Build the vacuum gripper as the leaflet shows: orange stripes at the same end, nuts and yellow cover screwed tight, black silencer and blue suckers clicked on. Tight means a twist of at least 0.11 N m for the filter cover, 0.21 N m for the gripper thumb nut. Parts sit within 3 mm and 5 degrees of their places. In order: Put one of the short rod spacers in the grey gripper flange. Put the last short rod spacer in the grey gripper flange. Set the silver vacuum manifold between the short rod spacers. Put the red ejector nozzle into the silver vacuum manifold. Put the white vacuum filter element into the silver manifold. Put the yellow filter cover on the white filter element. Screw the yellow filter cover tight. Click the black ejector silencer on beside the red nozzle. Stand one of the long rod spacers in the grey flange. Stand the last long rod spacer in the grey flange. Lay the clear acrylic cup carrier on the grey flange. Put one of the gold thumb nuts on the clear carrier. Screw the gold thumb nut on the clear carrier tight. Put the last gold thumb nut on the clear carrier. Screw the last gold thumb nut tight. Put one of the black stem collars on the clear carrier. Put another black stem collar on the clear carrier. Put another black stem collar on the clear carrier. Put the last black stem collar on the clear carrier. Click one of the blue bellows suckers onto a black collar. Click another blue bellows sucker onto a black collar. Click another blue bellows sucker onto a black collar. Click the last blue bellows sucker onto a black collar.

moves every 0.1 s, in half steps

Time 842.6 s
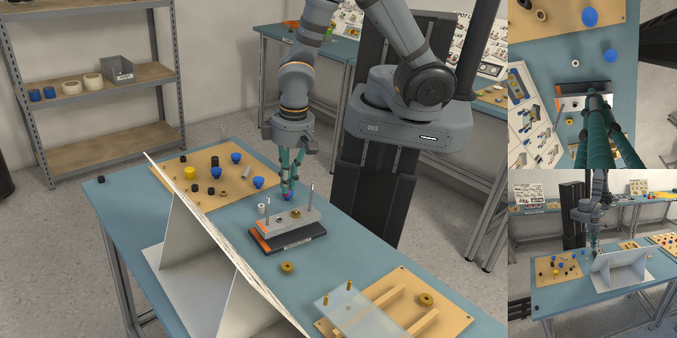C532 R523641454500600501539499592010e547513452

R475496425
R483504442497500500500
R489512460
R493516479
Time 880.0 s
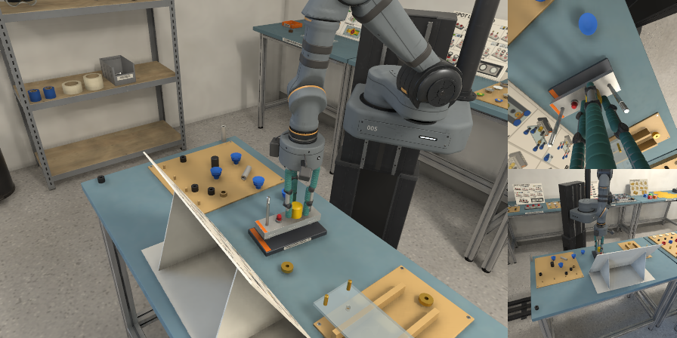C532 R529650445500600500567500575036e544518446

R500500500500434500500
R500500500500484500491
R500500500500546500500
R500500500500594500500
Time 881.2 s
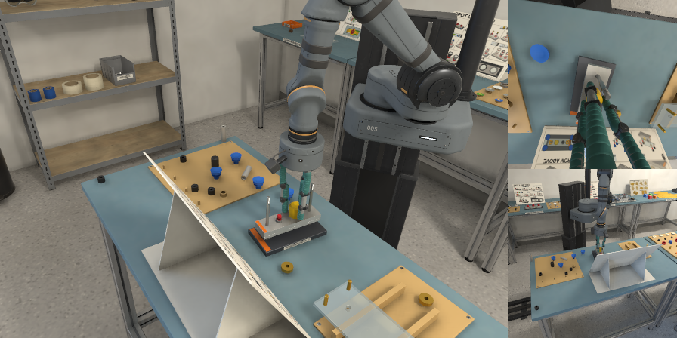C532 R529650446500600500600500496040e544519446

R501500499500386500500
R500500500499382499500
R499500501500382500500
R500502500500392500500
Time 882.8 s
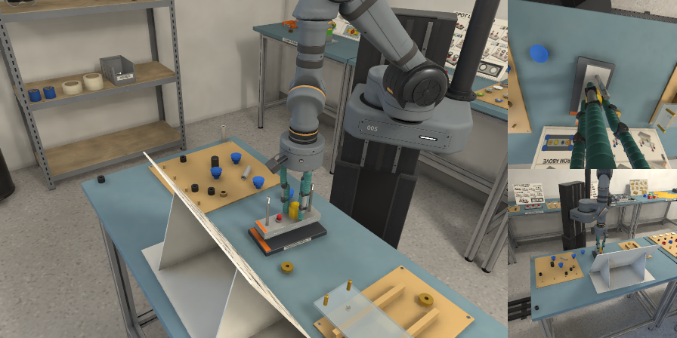C532 R529650445500600500600500496036e538517446

R500500500500386500500
R500500500500382500500
R500500500500382500500
R500500500500392500500
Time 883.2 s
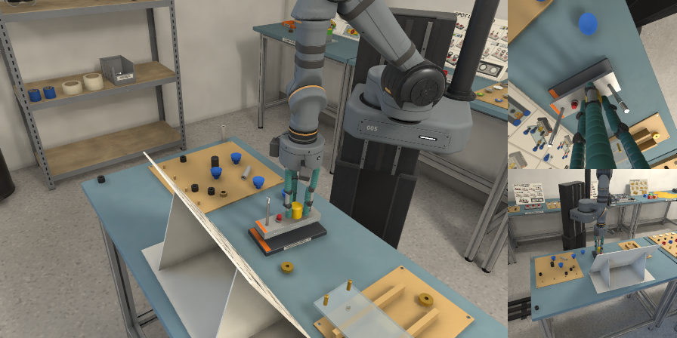C532 R529650445500600500575500567036e537517446

R503500500500434500500
R500500500500486500491
R497500500500548500500
R500500500500594500500
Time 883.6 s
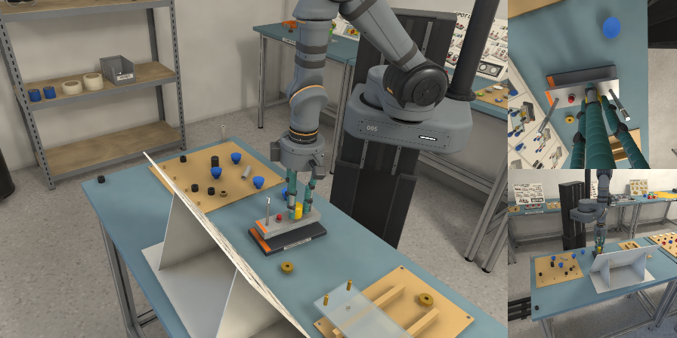C532 R529650445500600500555500583033e538517446

R500500500500614500500
R500500500500618500500
R500500500500618500500
R499500501500608500500
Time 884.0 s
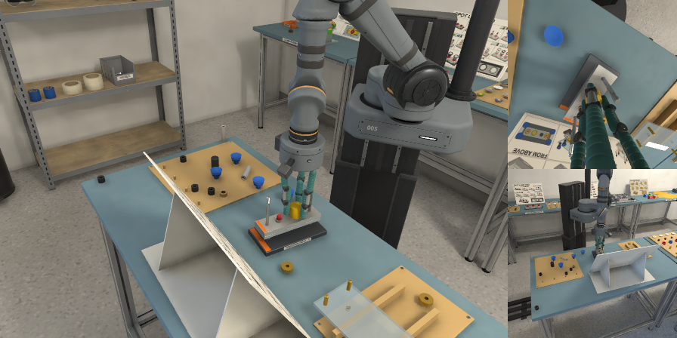C532 R529650445500600500599500510032e538517446

R499500501500566500500
R499500501501522501500e521504502
hold
R499500501501500501500
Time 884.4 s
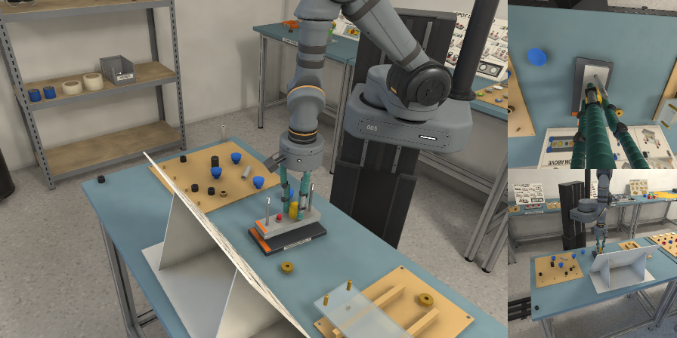C532 R529650445501600500598499481032e540518446

hold
Re549514508
hold
hold
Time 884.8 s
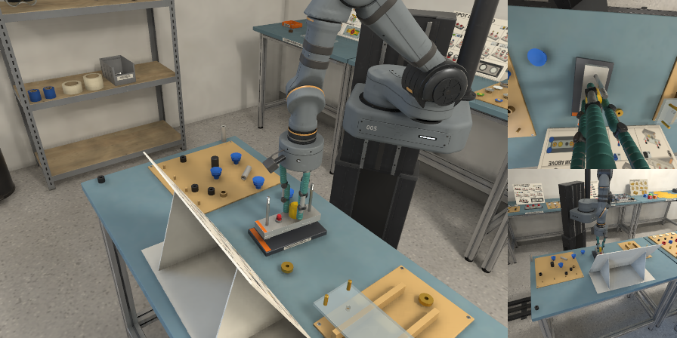C532 R529650445501600500598499480032e546520447

hold
R497500500
hold
hold
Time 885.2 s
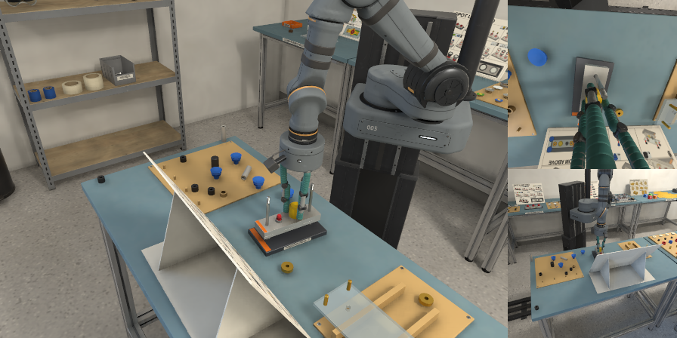C532 R529650445500600500598500480032e547520447

R500500500499450501510
R500500500499400501504
R499500501500384500500
R501500501500384500500
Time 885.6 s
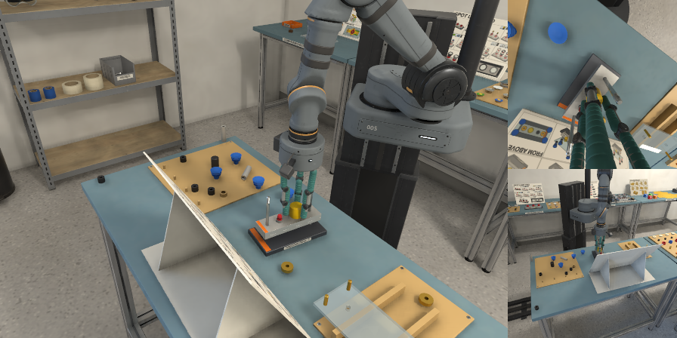C532 R529650446500600500596500528036e546519447

R500500500500382500500
R500500500500390500500
R500500500500432500500
R500500500500486500491
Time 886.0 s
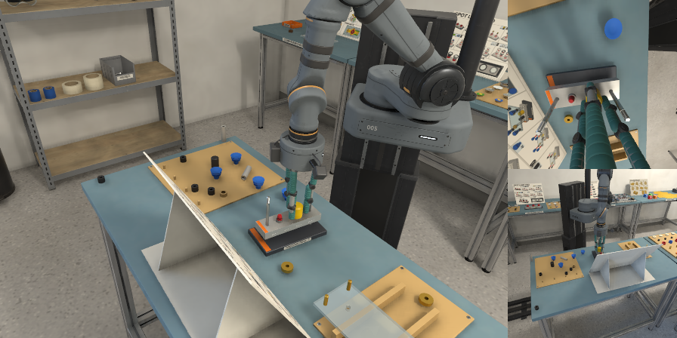C532 R529650446500600500543500590036e545519447

R500500500500546500500
R500502500500594500500
R499502499500616500500
R499502499500618500500
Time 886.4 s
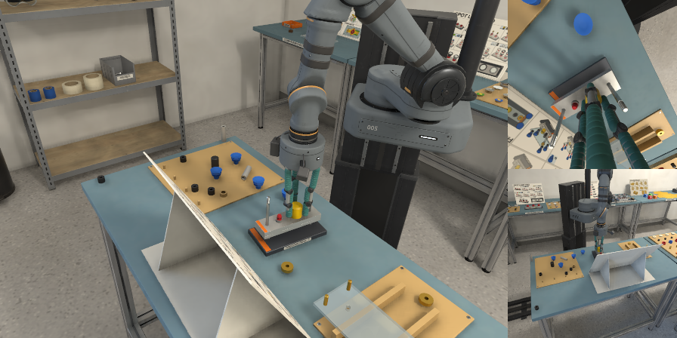C532 R529650446500600500585500553032e545519446

R497502500500618500500
R499502501499610501500
R499500501500568503500e511502503
R499500501501516501510
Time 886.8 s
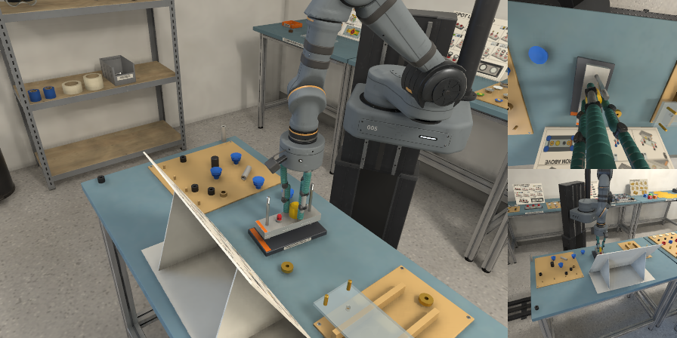C532 R529650446500600500598500482032e546519447

R499500501500454500504
R499500501500406500500
R499500499499386501500
R501500499499382501500
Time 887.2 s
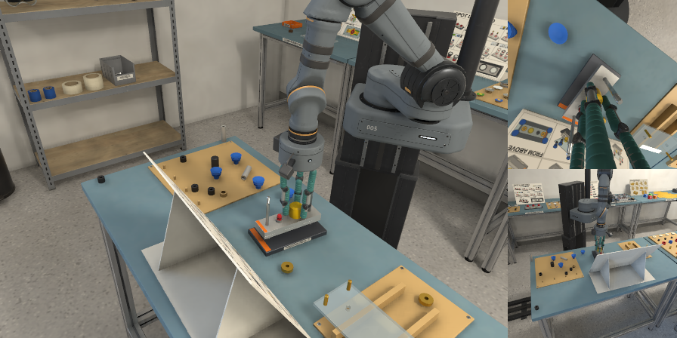C532 R529650445500600500592500538036e545519447

R503500500500382500500
R500500500500390500500
R500502500500432500500
R500502500500486500491
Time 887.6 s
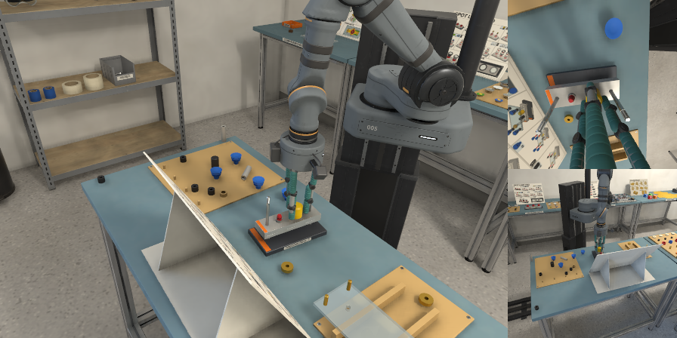C532 R529650445500600500545500589036e544519446

R500500500500546500500
R500500500500594500500e508502503
R500500500500614500500
R500500500500618500500
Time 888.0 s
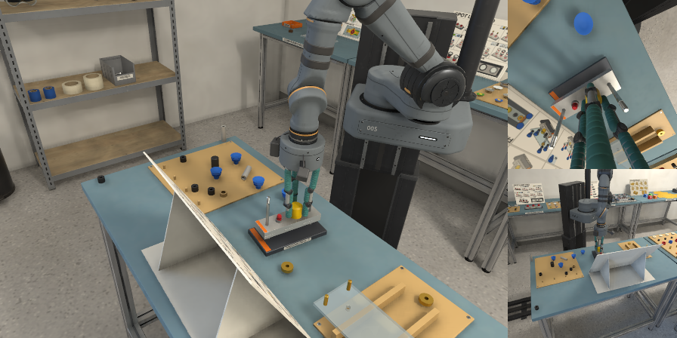C532 R529650445500600500585500553032e545519446

R500500500500618500500
R500500500500610500500
R500500500500568500500
R500500500500516500510
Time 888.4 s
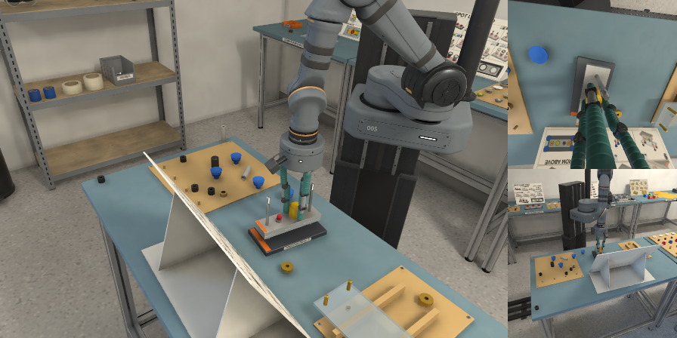C532 R529650445500600500599500485032e546520446

R500500500500454500504
R500500500500406500500
R500500500500386500500e499500501
R500500500500382500500
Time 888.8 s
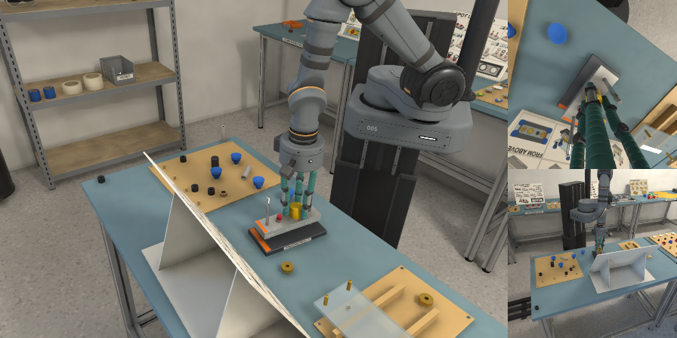C532 R529650445500600500592500538036e545519446

R500500500500382500500
R499500501500392500500
R497500500500432500500
R501500501500484500491
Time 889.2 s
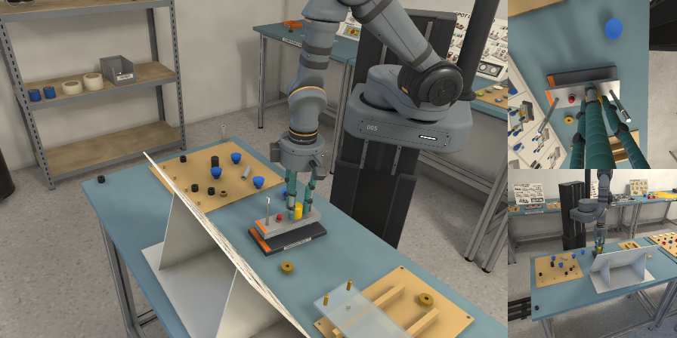C532 R529650446500600500546500589036e544519446

R503500500500546500500
R501500499500594500500
R500500500500616500500
R499500501500620500500
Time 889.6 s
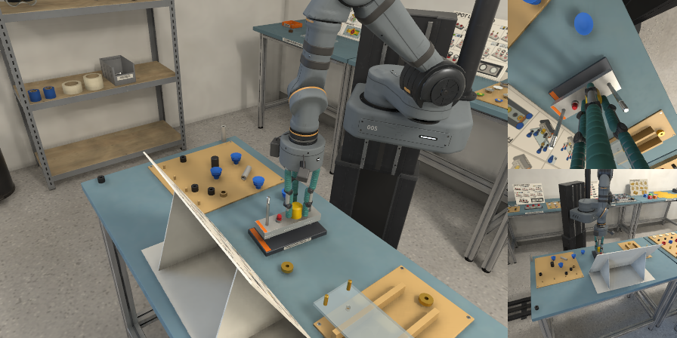C532 R529650445500600500585500553032e545519446

R500500500500618500500
R500500500499608501500
R500498500499568501500
R500498500500516500510
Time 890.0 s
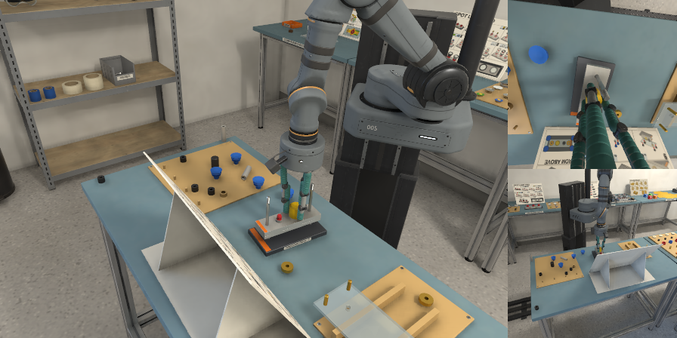C532 R529650446500600500598500482032e546520447

R499498501500454500504
R499500501500406500500
R500500500500386500500
R501500499500382500500
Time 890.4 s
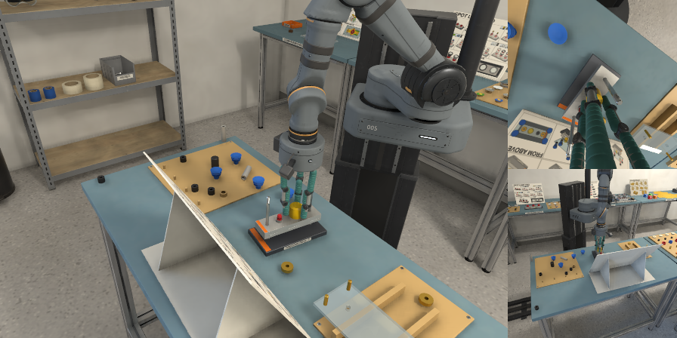C532 R529650446500600500592500538036e545519446

R500500500500382500500e494500500
R500502500500392500500
R500500500500434500500
R500500500500484500491
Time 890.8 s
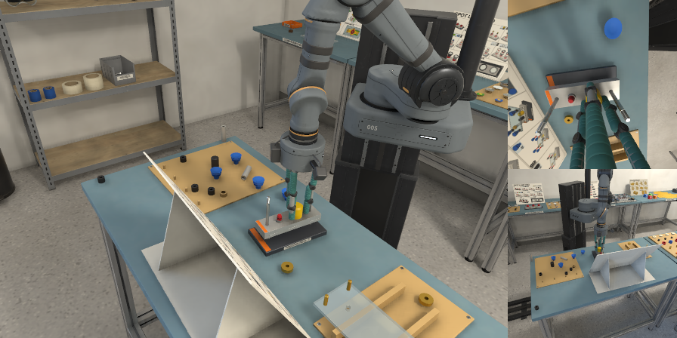C532 R529650446500600500543500590036e544519446

R500500500500542500500
R500500500500588500500
R500500500500608500500
R499500501499604501500
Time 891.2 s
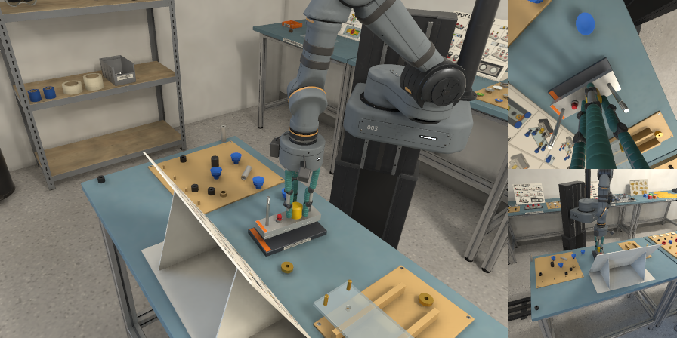C532 R529650445500600500577500564032e545519446

R500500500499566501500
hold
hold
R500500500500500500500
